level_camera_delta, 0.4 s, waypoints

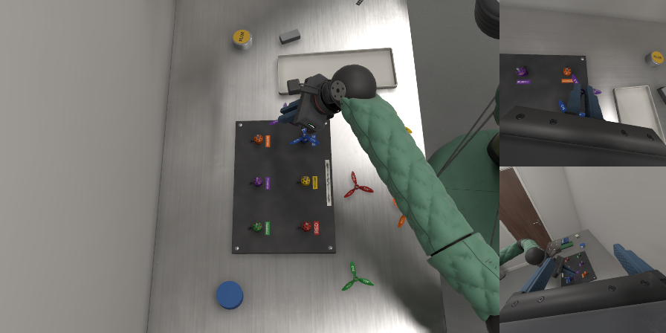R -80 850 844, -19 14 -97, -98 4 20, 110. L -5 1098 617, -62 76 17, 26 0 97, 10. Camera 1178, -7 91 41, 100 8 0

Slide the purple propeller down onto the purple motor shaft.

R500500500500500500500 L458510410500492500497
